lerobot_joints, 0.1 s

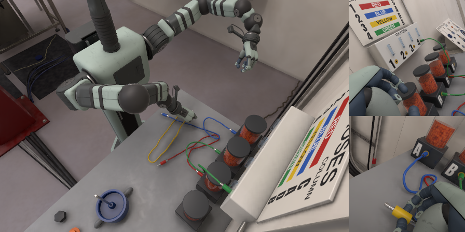R joints 115 -11 60 119 46 35 37, 357 135 33, -11 42 -90, 99 13 -6, 3, tips 14 27 90, 16 47 91, 5 38 53, -8 35 48. L joints 151 77 46 97 44 -47 -74, 467 303 284, -2 -53 -85, -76 57 -33, 14, tips 14 -21 90, 14 -58 92, 6 -36 63, -8 -34 55. Torso joints 731. Base. Camera 675 -316 861, -38 40 -83, 75 66 -3
{"right_j1.pos": 115.0, "right_j2.pos": -11.2, "right_j3.pos": 59.5, "right_j4.pos": 119.0, "right_j5.pos": 45.5, "right_j6.pos": 34.9, "right_j7.pos": 36.8, "right_grip.pos": 4, "right_thumb_x.pos": 14.2, "right_thumb_y.pos": 26.7, "right_thumb_z.pos": 89.8, "right_index_x.pos": 15.8, "right_index_y.pos": 46.6, "right_index_z.pos": 91.5, "right_middle_x.pos": 5.3, "right_middle_y.pos": 38.1, "right_middle_z.pos": 52.8, "right_ring_x.pos": -8.1, "right_ring_y.pos": 34.7, "right_ring_z.pos": 47.7, "left_j1.pos": 151.2, "left_j2.pos": 77.5, "left_j3.pos": 46.4, "left_j4.pos": 97.2, "left_j5.pos": 43.9, "left_j6.pos": -47.1, "left_j7.pos": -74.5, "left_grip.pos": 17, "left_thumb_x.pos": 13.9, "left_thumb_y.pos": -20.9, "left_thumb_z.pos": 90.3, "left_index_x.pos": 14.4, "left_index_y.pos": -58.3, "left_index_z.pos": 91.7, "left_middle_x.pos": 5.6, "left_middle_y.pos": -36.4, "left_middle_z.pos": 62.5, "left_ring_x.pos": -8.4, "left_ring_y.pos": -33.7, "left_ring_z.pos": 55.1, "t1.pos": 730.7, "forward.pos": 0.0, "left.pos": 0.0, "turn_left.pos": 0.0}

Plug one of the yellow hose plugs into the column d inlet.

{"right_j1.pos": 117.0, "right_j2.pos": -7.8, "right_j3.pos": 61.9, "right_j4.pos": 120.4, "right_j5.pos": 52.4, "right_j6.pos": 26.8, "right_j7.pos": 50.4, "right_grip.pos": 0, "right_thumb_x.pos": 16.5, "right_thumb_y.pos": 41.8, "right_thumb_z.pos": 82.3, "right_index_x.pos": 18.9, "right_index_y.pos": 30.9, "right_index_z.pos": 81.1, "right_middle_x.pos": 5.4, "right_middle_y.pos": 38.1, "right_middle_z.pos": 52.7, "right_ring_x.pos": -8.1, "right_ring_y.pos": 35.6, "right_ring_z.pos": 46.7, "left_j1.pos": 151.1, "left_j2.pos": 77.4, "left_j3.pos": 46.4, "left_j4.pos": 97.2, "left_j5.pos": 43.8, "left_j6.pos": -47.1, "left_j7.pos": -74.4, "left_grip.pos": 17, "left_thumb_x.pos": 14.2, "left_thumb_y.pos": -20.5, "left_thumb_z.pos": 90.3, "left_index_x.pos": 14.1, "left_index_y.pos": -58.6, "left_index_z.pos": 90.9, "left_middle_x.pos": 5.6, "left_middle_y.pos": -36.5, "left_middle_z.pos": 61.9, "left_ring_x.pos": -8.3, "left_ring_y.pos": -33.7, "left_ring_z.pos": 55.2, "t1.pos": 730.7, "forward.pos": 0.0, "left.pos": 0.0, "turn_left.pos": 0.0}
